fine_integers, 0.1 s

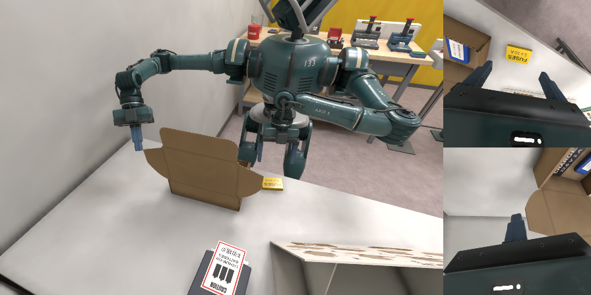R 522 -421 188, 57 30 -76, -46 89 0, 0. L 379 4 113, 26 4 -97, -19 98 -1, 99. Base. Camera 935 -34 628, -72 -20 -66, -27 96 0
52248,-42073,18755,-5799,23809,2181,0,37895,411,11270,-2817,28644,250,9851,0,0,0

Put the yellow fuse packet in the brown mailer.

52262,-42072,18755,-5797,23809,2181,10,39166,830,6574,-2968,28650,291,9851,3,-5,0
